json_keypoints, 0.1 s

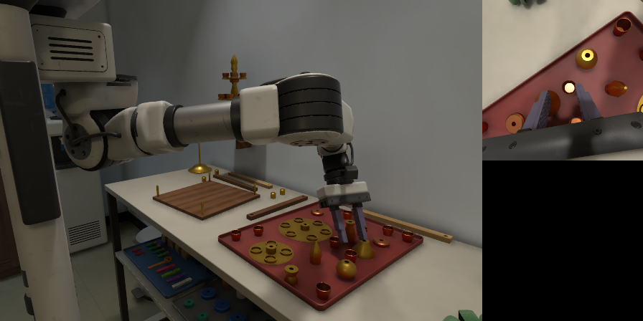R 687 -248 59, -21 -45 -87, -90 43 0, 41. Base. Camera 81 -573 387, 63 75 -22, 77 -64 -1
{"arm": {"points": [712.5, -193.3, 163.3, 714.8, -260.6, 59.5, 659.7, -234.7, 59.3]}, "base": [0.0, 0.0, 0.000]}

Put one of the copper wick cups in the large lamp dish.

{"arm": {"points": [700.0, -200.2, 158.4, 702.4, -267.5, 54.5, 647.2, -241.5, 54.3]}}
